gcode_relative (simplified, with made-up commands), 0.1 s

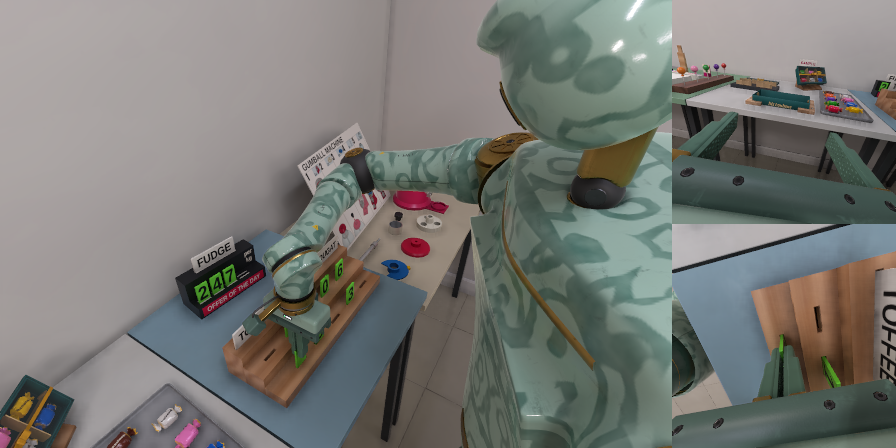R 434 -131 64, 0 1 -100, 92 -38 0, 3. L 277 376 82, 97 -22 -7, -23 -97 -13, 110. Base. Camera 298 301 645, 13 -82 -56, -99 -16 0

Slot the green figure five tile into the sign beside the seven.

T1 G91 G1 X0.1 Y0.0 Z3.7 A0.0 B0.0 C0.0 S0.0
